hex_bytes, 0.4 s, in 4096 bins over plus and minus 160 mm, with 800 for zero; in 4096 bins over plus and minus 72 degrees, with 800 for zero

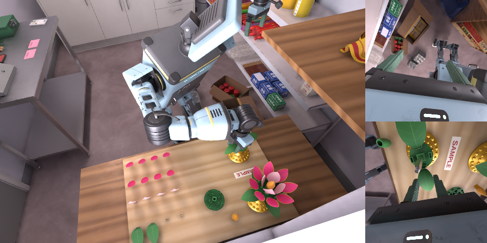R 169 763 411, -7 100 -2, 52 2 -85, 37. L 331 549 974, 0 100 0, -76 0 -65, 110. Base. Camera 890, -6 81 59, 100 7 0

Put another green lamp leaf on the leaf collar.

80480084B800800800AE5800800800800800800000800800800
